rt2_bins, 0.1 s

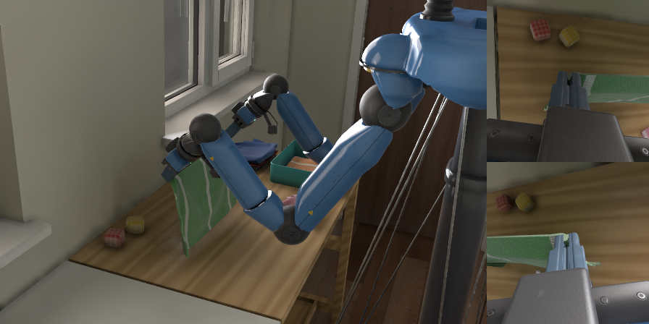R 594 -11 259, 60 26 -76, 17 -97 -19, 4. L 592 309 259, 61 -25 -75, -15 -97 20, 4. Base. Camera -154 1469 875, 39 -84 -39, -90 -43 4

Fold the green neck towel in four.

0 130 128 131 129 127 128 248 130 128 131 129 127 127 249 128 128 128
